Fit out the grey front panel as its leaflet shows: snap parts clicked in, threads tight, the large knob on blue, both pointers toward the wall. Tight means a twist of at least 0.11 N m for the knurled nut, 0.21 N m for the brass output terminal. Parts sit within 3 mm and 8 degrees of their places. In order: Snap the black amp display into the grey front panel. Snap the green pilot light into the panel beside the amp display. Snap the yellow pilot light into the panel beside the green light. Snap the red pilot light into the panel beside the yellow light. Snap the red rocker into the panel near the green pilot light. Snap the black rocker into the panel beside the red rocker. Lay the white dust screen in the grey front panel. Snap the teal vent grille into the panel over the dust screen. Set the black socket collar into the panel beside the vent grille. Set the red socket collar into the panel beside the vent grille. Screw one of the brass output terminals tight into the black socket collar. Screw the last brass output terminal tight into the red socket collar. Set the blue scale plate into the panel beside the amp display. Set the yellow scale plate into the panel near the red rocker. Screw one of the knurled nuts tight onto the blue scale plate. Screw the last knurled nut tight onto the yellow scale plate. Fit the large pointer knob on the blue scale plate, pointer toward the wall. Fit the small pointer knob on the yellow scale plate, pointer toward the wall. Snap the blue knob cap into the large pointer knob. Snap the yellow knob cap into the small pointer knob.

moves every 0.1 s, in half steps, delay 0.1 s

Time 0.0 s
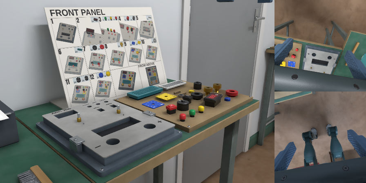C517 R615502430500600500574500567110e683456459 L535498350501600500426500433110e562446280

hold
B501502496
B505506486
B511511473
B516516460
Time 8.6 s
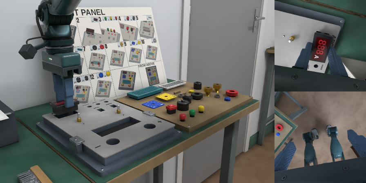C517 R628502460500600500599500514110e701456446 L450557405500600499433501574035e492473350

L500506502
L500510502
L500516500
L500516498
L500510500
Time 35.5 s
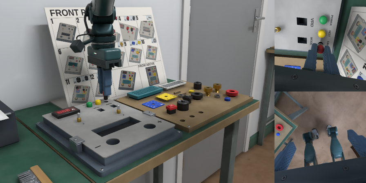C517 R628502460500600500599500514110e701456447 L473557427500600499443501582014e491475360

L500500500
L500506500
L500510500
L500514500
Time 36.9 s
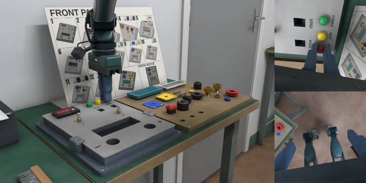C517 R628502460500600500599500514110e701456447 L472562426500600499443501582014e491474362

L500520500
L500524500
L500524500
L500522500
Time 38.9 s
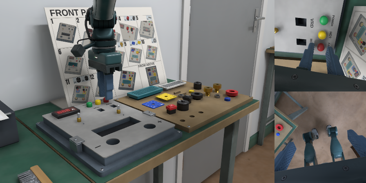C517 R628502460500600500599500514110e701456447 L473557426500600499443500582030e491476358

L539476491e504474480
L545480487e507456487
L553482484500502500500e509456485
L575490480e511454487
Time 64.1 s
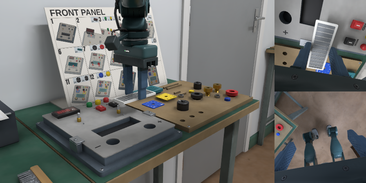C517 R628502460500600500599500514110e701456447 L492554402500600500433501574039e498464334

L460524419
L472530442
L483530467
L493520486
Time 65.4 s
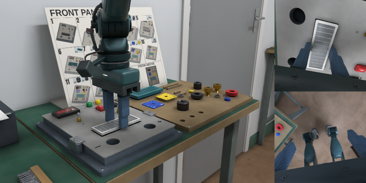C517 R628502460500600500599500514110e701456447 L484562386500600499433501574039e501460330

hold
hold
L500500500500500500510
L500500500500500500509
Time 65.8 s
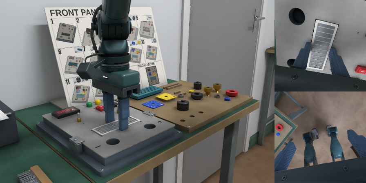C517 R628502460500600500599500514110e701456447 L484563386500600499433501574039e501460330

hold
hold
hold
hold
L503478512500500500516
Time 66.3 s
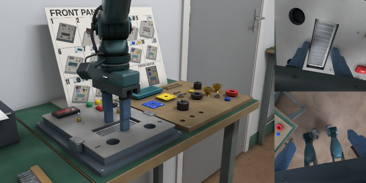C517 R628502460500600500599500514110e701456447 L484563386500600499433501574048e501460330

L508458527
L514454553
L520460579500498500500
L525472594
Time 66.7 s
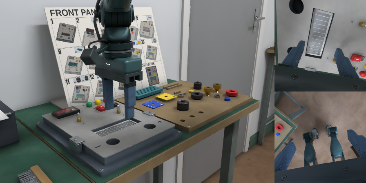C517 R629502460500600500599500514110e701456447 L486555395500600499433501574064e499462333

L526482600
L526490600
L528496600500498500500
L528500602
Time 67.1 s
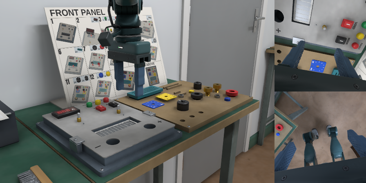C517 R628502460500600500599500514110e701456447 L492551417500600499432501574064e492477347

L526504602
L526510600
L526518598502498502500
L525526594e517560591
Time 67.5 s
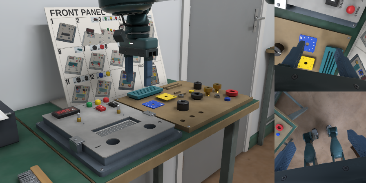C517 R628502460500600500599500514110e701456447 L498553439500600499432501573064e492497367

L522530583
L514532557500500500500
L506532532
L503520514
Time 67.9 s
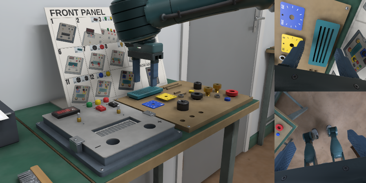C517 R628502460500600500599500514110e701456447 L502559454500600499431501572064e496505380

hold
hold
hold
L498510498
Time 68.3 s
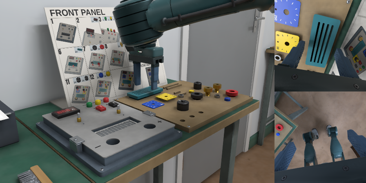C517 R628502460500600500599500514110e701456447 L503561455500600499431501572064e496505381

L498520498
L500520500
L500516500
L500510500
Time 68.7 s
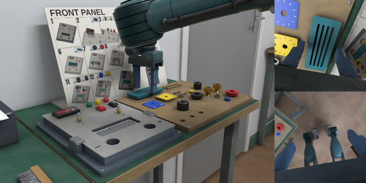C517 R628502460500600500599500514110e701456447 L502564455500600499431501572064e496506380

L500506500
hold
hold
L500500500500500500460
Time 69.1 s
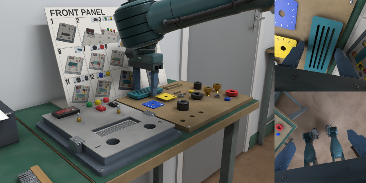C517 R628502460500600500599500514110e701456447 L502566455500600499431501572064e496506380

L500500500500500500460
L500500500500500500460
L500498500500500500460
L500498500500500500490
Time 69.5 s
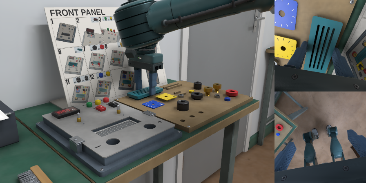C517 R628502460500600500599500514110e701456447 L502566455500600499431501572051e497506381

L500500500500500500490
L500500500500500500490
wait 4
L497480488
L492460471
L486454443
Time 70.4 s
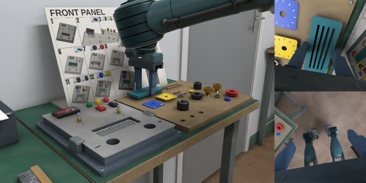C517 R628503460500600500599500514110e701456447 L502563453500600499431501572051e495504377

L480458417
L475466406500502500500
L474474402
L474482402
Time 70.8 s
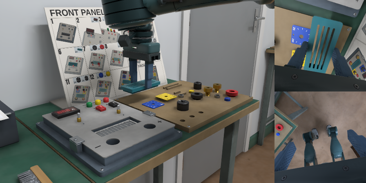C517 R628502460500600500599500514110e701456447 L497554435499600500432500573051e491490358

L474486400
L474490400500502498500
L474494400
L472500400e533430435
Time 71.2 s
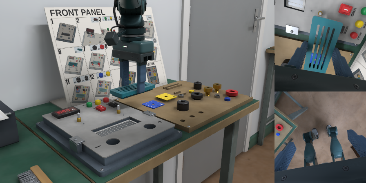C517 R628502460500600500599500514110e701456447 L491551413500600500432500574051e495468340

L472506400
L475518406498502500500
L480526417
L484532445
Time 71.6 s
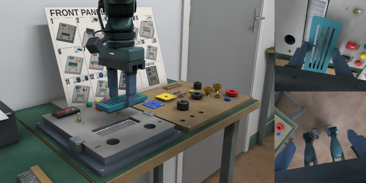C517 R628502460500600500599500514110e701456447 L485554392500600499433501574051e502458330

L490532471500500500500
L497520488
hold
L500500500
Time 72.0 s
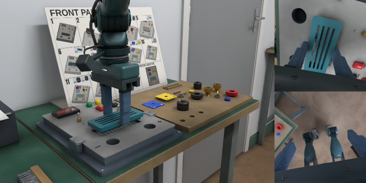C517 R628502460500600500599500514110e701456447 L484559386500600499433501574051e502458329

hold
hold
L500504500
L500510500
L500514500
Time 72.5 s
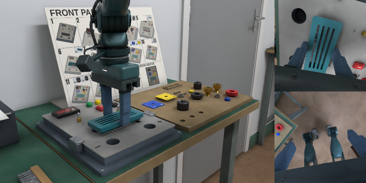C517 R628502460500600500599500514110e701456447 L483560386500600499433501574051e502459330

L500516500
L500510500
hold
hold
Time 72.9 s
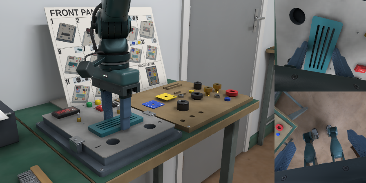C517 R628502460500600500599500514110e701456447 L484562386501600499433501574051e501459331

L500510500
L500516500
L500522500
L500528500
hold
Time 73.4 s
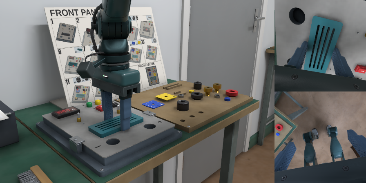C517 R629502460500600500599500514110e701456447 L484563386500600499433501574051e501460331

hold
L500516500
L500506500
L500500500
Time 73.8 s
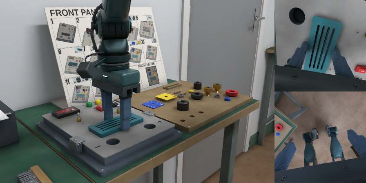C517 R629503460500600500599500514110e701456447 L484563386500600499433501574051e501460331

L500494500
hold
hold
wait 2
L500494500500500500510
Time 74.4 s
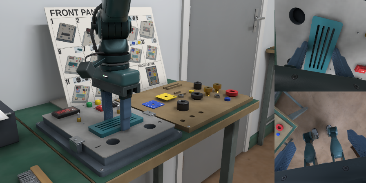C517 R628502460501600500599500514110e701456447 L484563386500600499433501574051e501459331

L500494500500500500509
L500494498
hold
L500502500
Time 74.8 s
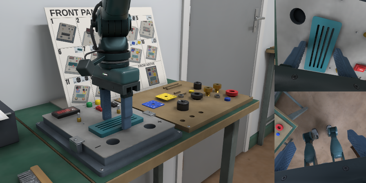C517 R628502460500600500599500514110e701456447 L483561386500600499433501574060e501459330

hold
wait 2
L506480506500500500490
L517462515500496500500
L539458537500490500500
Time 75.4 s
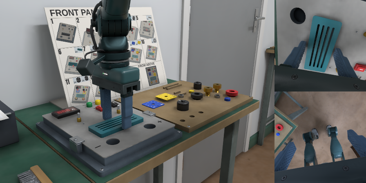C517 R628502460501600500599500514110e701456447 L484559387500600499433501574054e502458330

L559466558500486500500
L567476569500482500500
L572484573500482500500
L574490575500482500500
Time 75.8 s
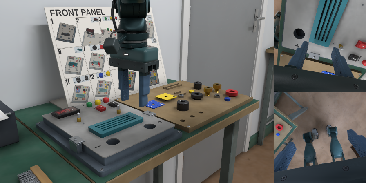C517 R628502460500600500599500514110e701456447 L497552400500600500425500566050e498461335

L574494573500480500500
L574498573500480498500
L574502575500480498500
L572506575500480500500
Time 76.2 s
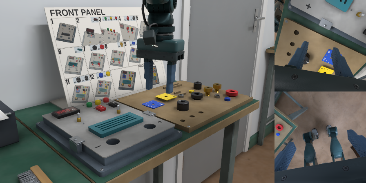C517 R628502460500600500599500514110e701456447 L514551416500600499416501554050e492479349

L572508575500482500500
L572510575500482500500e507600598
L572516573502480500500
L569522569502482500500
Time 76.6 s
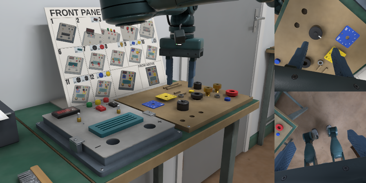C517 R628502460501600500599499514110e701456447 L530552432500600499409500541050e493501370

L563528559500486500500
L543530543500490500500
L524528524500494500500
L509518511
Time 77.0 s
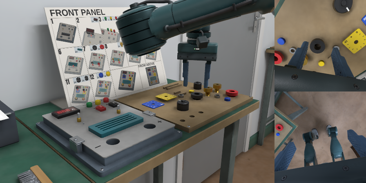C517 R628502460500600500599500514110e701456447 L541559444500600499405500532050e499511383

hold
L500502500502500500500
hold
hold
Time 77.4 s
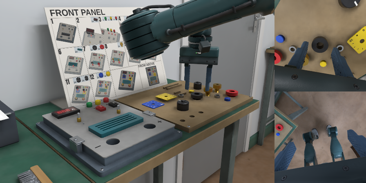C517 R628502460500600500599500514110e701456447 L542560444500600500405500531050e499512383

L500510500
L502522500
L502524498
L500518500
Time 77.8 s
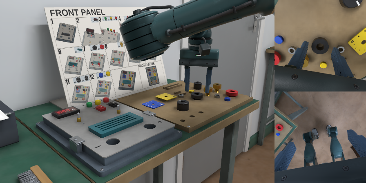C517 R628502460500600500599500514110e701456447 L542563444500600500405500531050e499513383

L500512500
L500506500
hold
L500500500500500500460
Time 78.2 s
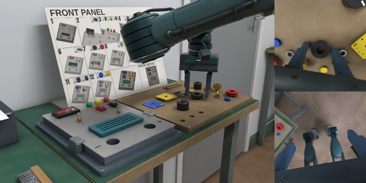C517 R628502460500600500599500514110e701456447 L542565444500600500405500531050e500513382

L500500500500500500460
L500500500500500500460
L500500500500500500462
hold
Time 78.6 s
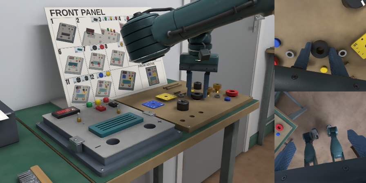C517 R628502460500600500599500514110e701456447 L542565444500600500405500531036e500513382

hold
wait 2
L491480489500498500500
L482458475500494500500
L464454453500490500500
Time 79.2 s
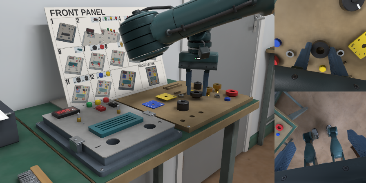C517 R628502460500600500599500514110e701456447 L540561442500600500404500529036e498510380

L449460432500488500500
L440468420498486498500
L438476418498484498500
L438482416500484500500
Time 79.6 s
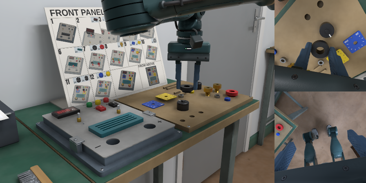C517 R628502460500600500599500514110e701456447 L528554426500600499402501519036e491493360

L438484416500484500500
L438488416498482500500
L435492415498482500500
L435494415500484500500e545406426
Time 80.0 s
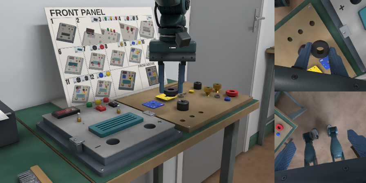C517 R628502460500600500599500514110e701456447 L514551407500600499400500506036e496466341

L435496415500484500500
L436500417500484500500
L436502417500484500500
L436506417498484500500
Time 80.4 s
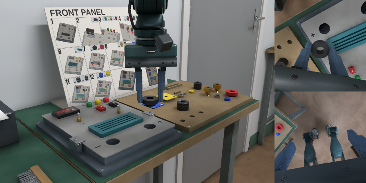C517 R628503460500600500599500514110e701456447 L499551388501600500400501493036e506452328

L436512417498484500500
L438520420500484500500
L447526430500486502500
L462530451498490502500
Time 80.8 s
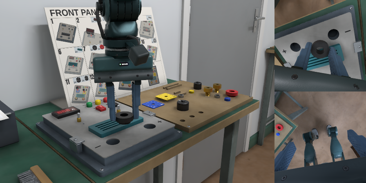C517 R628502460500600500599500514110e701456447 L486555371501600500402501482036e511449322

L478528474498494500500
L491518489
hold
hold
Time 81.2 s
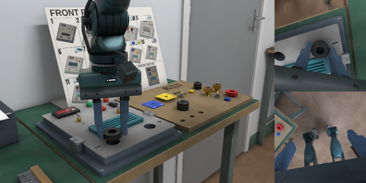C517 R628502460500600500599500514110e701456447 L483559367501600499402500479036e510450322

hold
L500504502
L500510502
L500514500
L500516500
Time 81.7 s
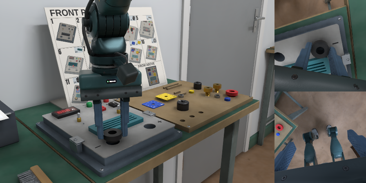C517 R628502460500600500599500514110e701456447 L483560368501600499402500479036e509451323

L500512500
L500504500
hold
hold
L500500500500502500510
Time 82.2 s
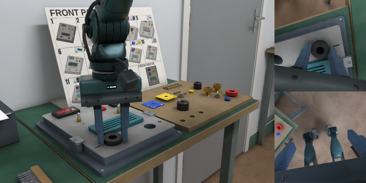C517 R628502460500600500599500514110e701456447 L483562368501600499402500479036e508452323

hold
hold
hold
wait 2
L502480502500500500504
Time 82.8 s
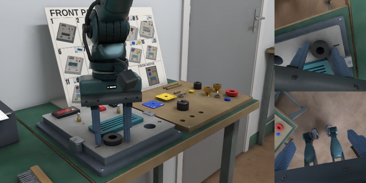C517 R628502460500600500599500514110e701456447 L483562368501600499402500480046e508452323

L511460509
L530454528
L550458546
L563466559500500500500
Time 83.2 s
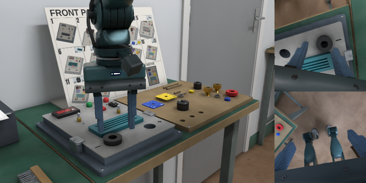C517 R628502460500600500599500514110e701456447 L488554372500600499402500480050e511448322

L569476565
L573484567e480512522
L573490569
L574492571
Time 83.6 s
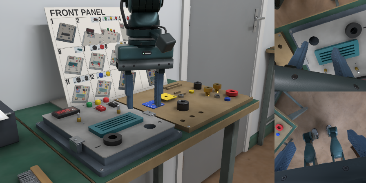C517 R628503460501600500599500514110e701456447 L503549386500600499402500480050e507449328

L571494569
L573498569
L573500569
L574500571
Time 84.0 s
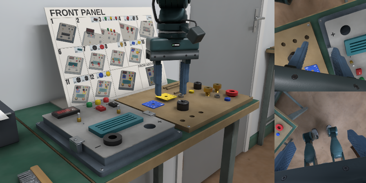C517 R628502460500600500599500514110e701456447 L519548401500600499402500480050e497461340

L573502569
L571504569
L571506569e494662601
L574508571e517648613
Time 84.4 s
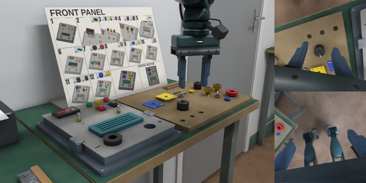C517 R628502460500600500599500514110e701456447 L535548416500600499402500480050e491493359

L576508570
L575510568500500500500e543584611
L573514567e542544605
L571516567e544520599
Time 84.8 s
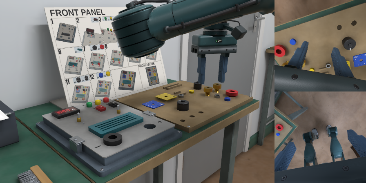C517 R628502460500600500599500514110e701456447 L552550432500600499402500479050e500512384

L571520567e545508591
L567524563e548510579
L558528556e547518563
L541530539
